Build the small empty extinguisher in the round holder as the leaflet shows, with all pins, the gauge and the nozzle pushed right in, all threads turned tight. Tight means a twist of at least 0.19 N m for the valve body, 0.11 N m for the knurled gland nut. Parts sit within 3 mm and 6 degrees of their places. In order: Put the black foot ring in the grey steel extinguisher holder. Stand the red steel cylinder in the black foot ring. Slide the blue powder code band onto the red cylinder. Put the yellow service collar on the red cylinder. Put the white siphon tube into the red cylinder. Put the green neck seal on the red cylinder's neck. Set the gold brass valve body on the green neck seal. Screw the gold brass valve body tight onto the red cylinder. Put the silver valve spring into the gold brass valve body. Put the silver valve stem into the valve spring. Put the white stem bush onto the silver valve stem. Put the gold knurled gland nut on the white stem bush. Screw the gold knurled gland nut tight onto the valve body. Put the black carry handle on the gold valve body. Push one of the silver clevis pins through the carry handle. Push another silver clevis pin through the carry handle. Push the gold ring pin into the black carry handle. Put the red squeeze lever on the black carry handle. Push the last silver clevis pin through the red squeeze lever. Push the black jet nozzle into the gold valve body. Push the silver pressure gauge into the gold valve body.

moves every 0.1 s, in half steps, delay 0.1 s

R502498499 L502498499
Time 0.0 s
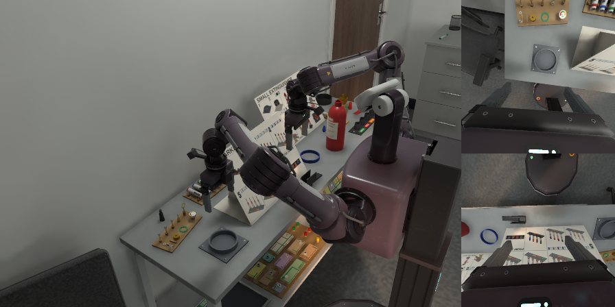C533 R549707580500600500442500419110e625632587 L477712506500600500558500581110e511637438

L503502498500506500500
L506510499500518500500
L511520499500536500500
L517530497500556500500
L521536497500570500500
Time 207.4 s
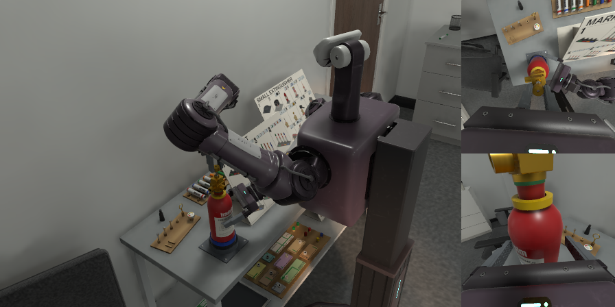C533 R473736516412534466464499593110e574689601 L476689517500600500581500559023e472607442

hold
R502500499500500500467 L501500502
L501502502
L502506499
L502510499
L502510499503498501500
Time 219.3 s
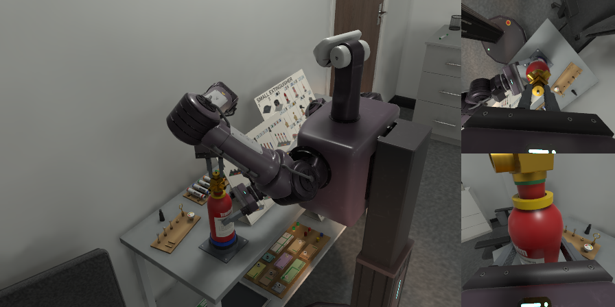C533 R473737516412534466464500593083e574689601 L475696517500600498400500509023e474605445

L503498501500610500500
L502498499502608499500
L502498499502608499500e492508498
L503498498500608500500
L503498501500608500500
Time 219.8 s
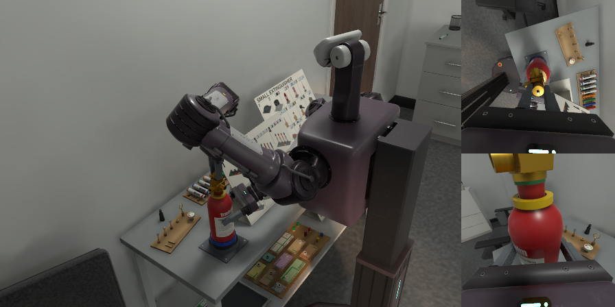C533 R473737516412534466464500593083e574689601 L475696517499600500467500594023e473606444

L503498501500606500500
L503498501500586500500
L502498499500562500500
L502498499500534500500
hold
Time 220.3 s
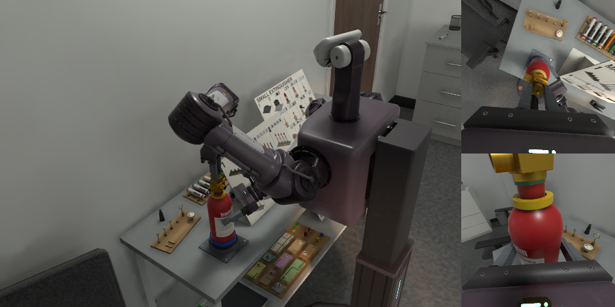C533 R473737516412534466464500593083e574689601 L475696517499600500535500594023e475604444

hold
L502498499501500502513
hold
hold
hold
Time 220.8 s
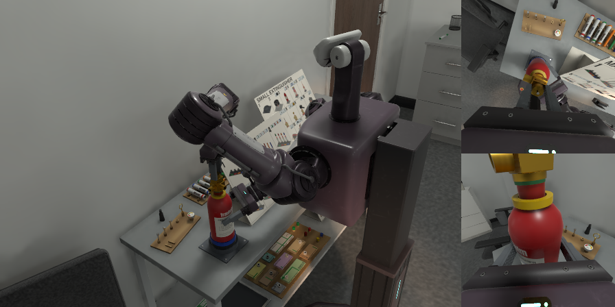C533 R473737516412534466464500593083e574689601 L475696517499600501535500594036e475604443

L503500498500496500500
L503500498500476500500e501500506
L503498498500452500500
L504498500500424500500
L503500501500400500500
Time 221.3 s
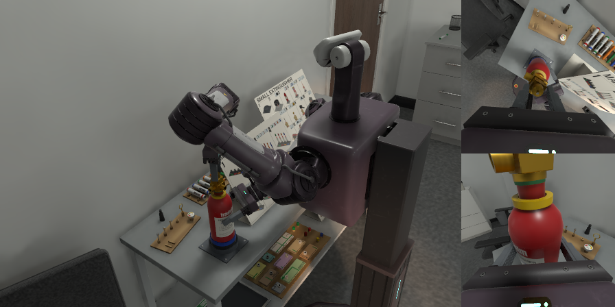C533 R473737516412534466464500593083e574689601 L475696517499600500510500600036e475604443

L502500499500390500500e487512510
L502498499500390500500
L502498499500390500500
L503498501500390500500e488514507
L502498499500390500500
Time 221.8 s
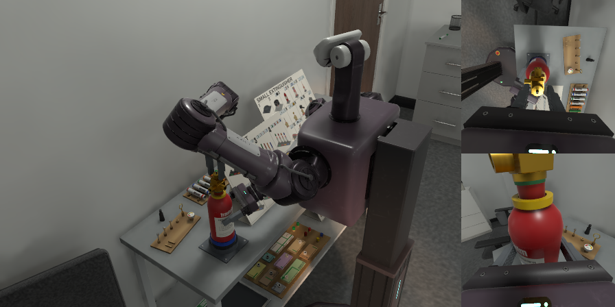C533 R473737516412534466464500593083e574689601 L475696517499600499414500550036e471609445

L502498499500390500500
L502498499500390500500e497504506
L502500499498390501500e506492506
L502498499499390503500
L503498498501392502500e492510502
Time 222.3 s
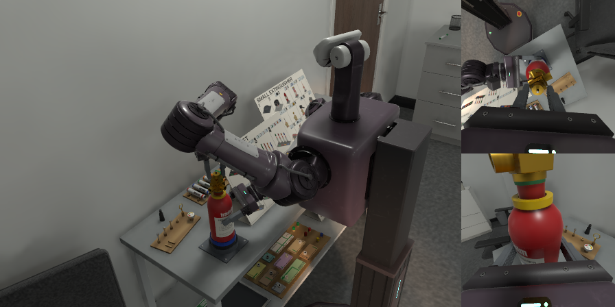C533 R473737516412534466464500593083e574689601 L475696517500600498413499450036e469610445

L502500499500390500500e502496499
L502500499500390500500
L503498498500390500500e496508500
L503498498500390500500e500500500
L502498499500390500500e504496500
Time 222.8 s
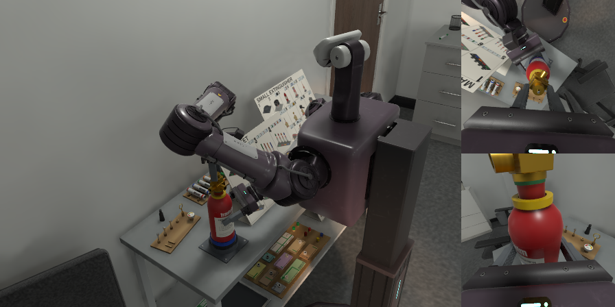C533 R473737516412534466464500593083e574689601 L475696517502600500500500400036e469611444

L503498498500390500500
L503498498500390500500e492512502
L502500499498394501500e502496503
L503500501500414500500e506490503
L504498500500438500500
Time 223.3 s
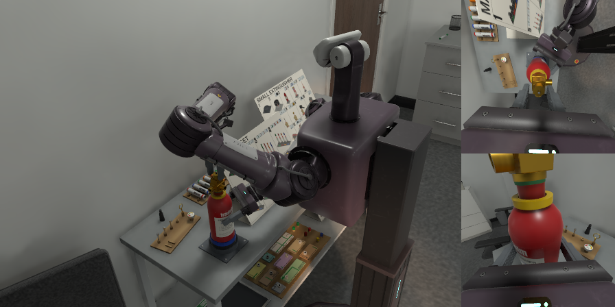C533 R473737516412534466464500593083e574689601 L475696517501600501579499439036e469611443

L503498498500466500500
hold
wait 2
L504498500500500500479
hold
hold
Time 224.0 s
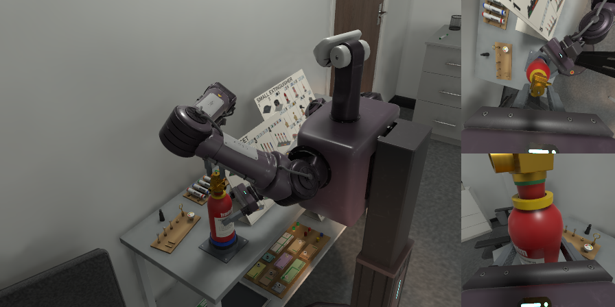C533 R473737516412534466464500593083e574689601 L475696517501600501590499457036e469611442

hold
hold
hold
hold
hold
L502498499500512500500
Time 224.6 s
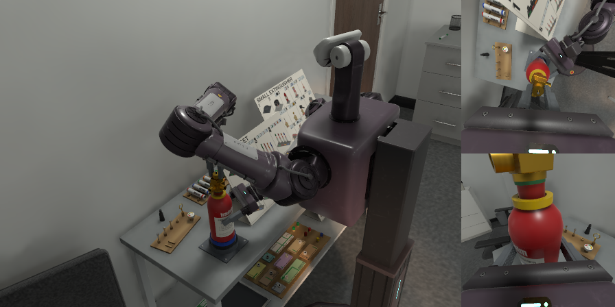C533 R473737516412534466464500593083e574689601 L475696517501600501590499457023e469611443

L502498499500534500500
L502500499500564500500
L502500499500590500500e511486507
L502500499501604502500
L502500499501610502500e515482510
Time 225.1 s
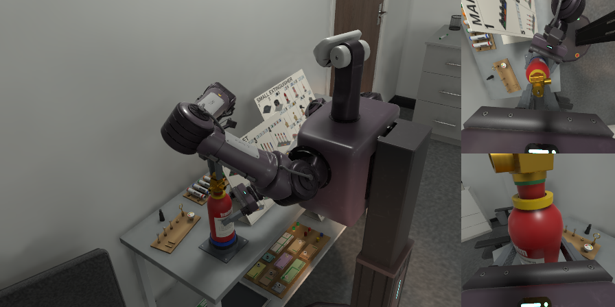C533 R473737516412534466464500593083e574689601 L475696517502600500554499416023e470610443

L500500500500610500500
L501500502500610500500
L503500501501610502500e500498509
L502500499501610502500
L502500499500610500500
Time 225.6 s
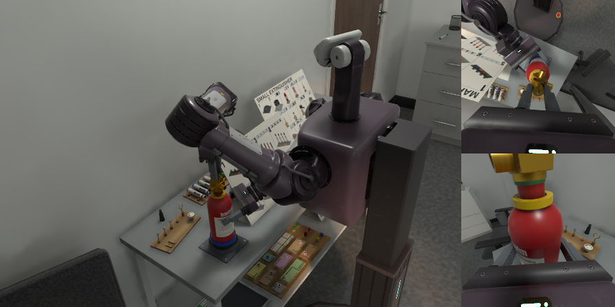C533 R473737516412534466464500593083e574689601 L475696517501600498445499417023e473606445

L503500501500612500500e499500507
L503500501500612500500
L503500501502610499500
L503500501502610499500e497504502
L503500501500610500500
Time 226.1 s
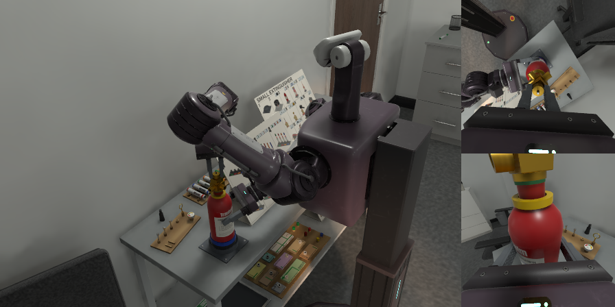C533 R473737516412534466464500593083e574689601 L476696517500600498400500507023e474605445

L502500499500610500500
L503500501502610499500e496506500
L503500501502610499500
L502500499500610500500e494506501
L502500499500610500500
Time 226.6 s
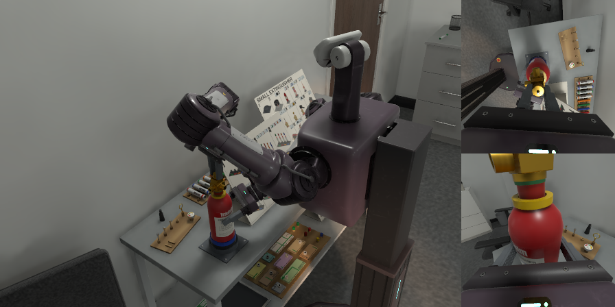C533 R473737516412534466464500593083e574689601 L475696517499600500457500590023e474606444

L503500501500610500500
L504500500500598500500
L503500498500576500500
L502500499500548500500
L502500499500522500500
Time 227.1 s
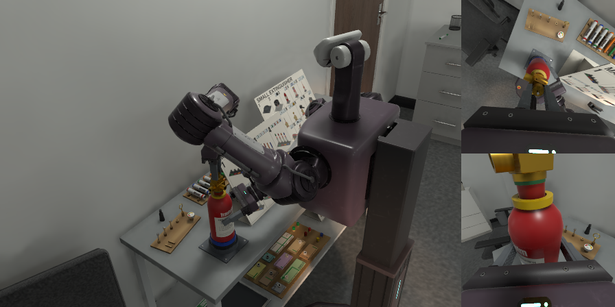C533 R473737516412534466464500593083e574689601 L476696517499600501531500595023e475604443

hold
hold
L502500499500498500513
hold
hold
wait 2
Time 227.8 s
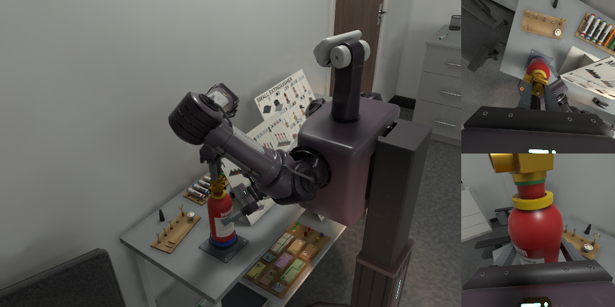C533 R473737516412534466464500593083e574689601 L475696517499600501535500593025e475604443

hold
L503498498500496500500
L503498498500478500500
L503498501500452500500
L503498501501424502500
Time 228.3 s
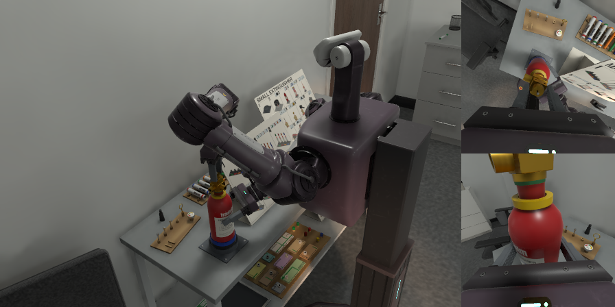C533 R473737516412534466464500593083e574689601 L475696517499600500524500597036e474605444

L503498501501402502500
L502498499500392500500
L502498499500390500500e490512510
L502500499500390500500
L503500501500390500500
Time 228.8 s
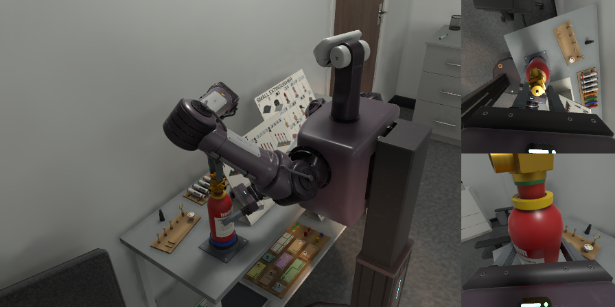C533 R473737516412534466464500593083e574689601 L475696517499600499443500582036e471608444

L502500499500390500500e489512509
L502498499500390500500e501498506
L503498498500390500500e505494504
L503498498500390500500
L502498499500390500500e493508504
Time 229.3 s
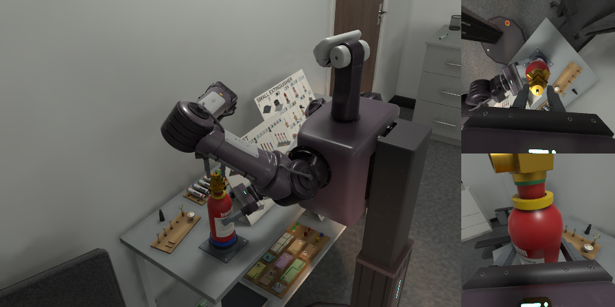C533 R473737516412534466464500593083e574689601 L475696517500600499400500491036e470609445

L502500499498390501500e502496503
L502498499498390501500
L503498498500390500500e495508498
L502498499500390500500e497504499
L502498499500390500500e503496501
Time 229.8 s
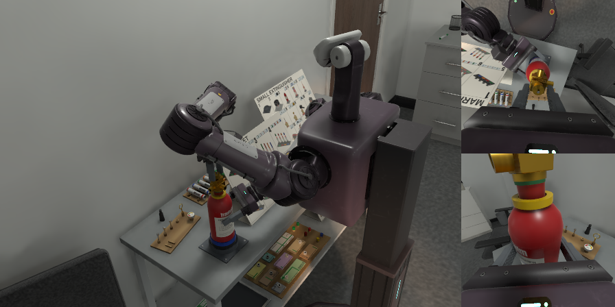C533 R473737516412534466464500593083e574689601 L475696517502600499468500405036e469611444

L503498498498388501500
L503500498498390501500e493510499
L502500499500390500500e503498498
L502498499500394500500
L503498498498414501500e497502502
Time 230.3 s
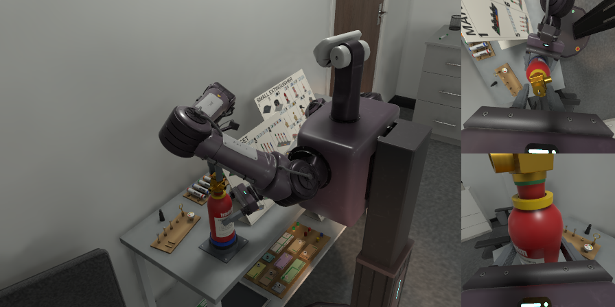C533 R473737516412534466464500593083e574689601 L475696517502600501567499425036e469611443

L503500498500438500500
L504498500500466500500
hold
hold
L502500499
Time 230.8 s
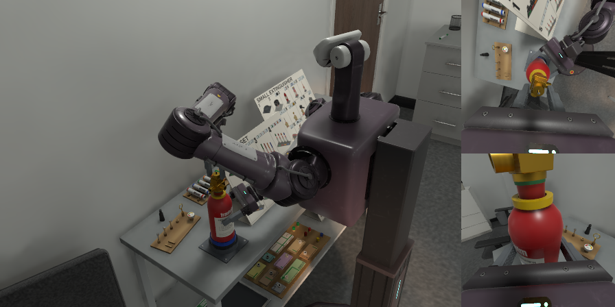C533 R473737516412534466464500593083e574689601 L475696517502600501590499457036e468612443

L502500499500500500479
hold
hold
hold
hold
hold
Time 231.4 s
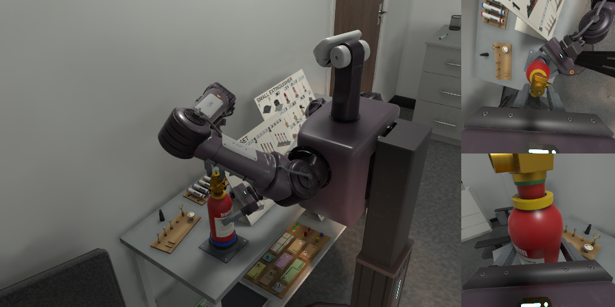C533 R473737516412534466464500593083e574689601 L475696517502600501590499457024e468612443

hold
hold
L502498499501504502500
L502498499501524502500
L502498499500550500500
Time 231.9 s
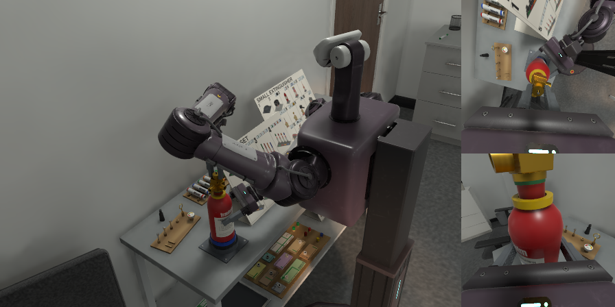C533 R473737516412534466464500593083e574689601 L475696517502600501586499450023e468612443

L503498501500578500500e511486507
L503498501501600502500
L502498499501610502500
L502498499500612500500e512482509
L500498500500612500500
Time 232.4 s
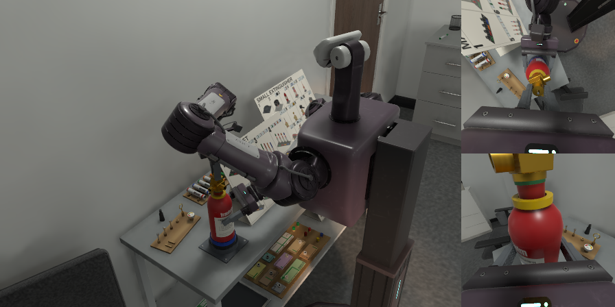C533 R473737516412534466464500593083e574689601 L475696517502600499513499401023e471608444

L503498501500612500500e516480507
L503498501502612499500
L502498499502612499500e499500507
L502498499501614502500
L503498501503612501500e498500505
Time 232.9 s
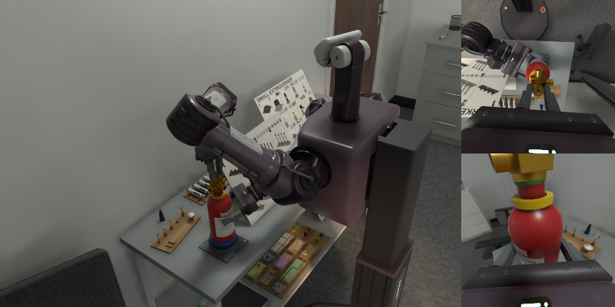C533 R473737516412534466464500593083e574689601 L475696517501600498419500442023e474605445

L503498501500612500500e498502505
L502498499500612500500
L503498501500612500500e499502503
L503498501500612500500
L503498501500614500500
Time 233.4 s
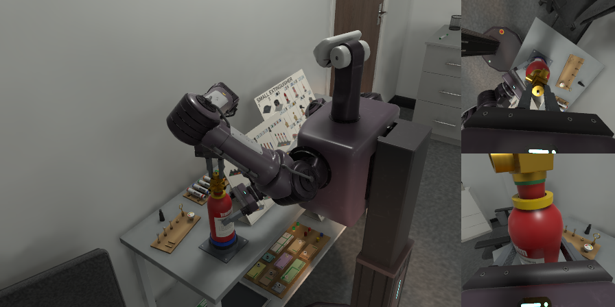C533 R473737516412534466464500593083e574689601 L475697517499600498410500543023e474605445

L502498499502614499500e493506499
L502498499502612499500
L502498499500606500500
L504498500500580500500
L503498501500548500490
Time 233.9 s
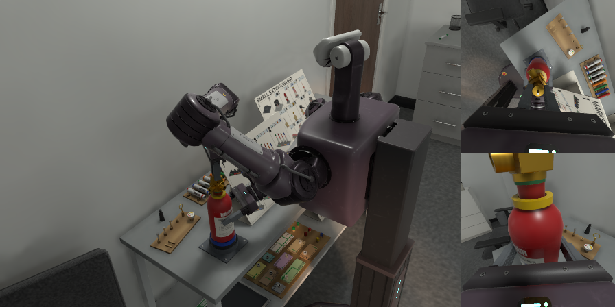C533 R473737516412534466464500593083e574689601 L475697517499600500484500599023e474605444

L502498499500522500500
hold
L503498501501502502500
hold
hold
